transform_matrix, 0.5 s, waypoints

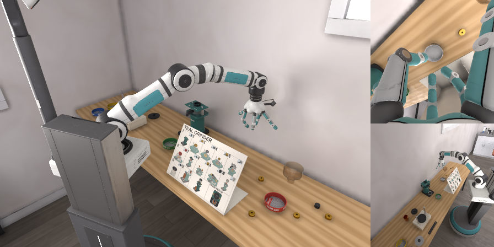R 565 -507 263, 0 0 -100, -91 42 0, 38, tips 0 -27 146, 112 -37 130, 16 22 146, -16 22 147, -112 -36 130. Base. Camera -652 -657 983, 79 35 -51, 39 -92 -4
matrix: -0.425 -0.905 0.000 0.565 -0.905 0.425 0.001 -0.507 -0.001 0.000 -1.000 0.263; gripper: 0.038; thumb: 0.000 -0.027 0.146; index: 0.112 -0.037 0.130; middle: 0.016 0.022 0.146; ring: -0.016 0.022 0.147; little: -0.112 -0.036 0.130
base: 0.000 0.000 0.000

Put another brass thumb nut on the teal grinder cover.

index: 0.113 -0.037 0.129; middle: 0.015 0.022 0.147; ring: -0.016 0.022 0.146; little: -0.113 -0.037 0.129
base: -0.032 -0.069 0.000
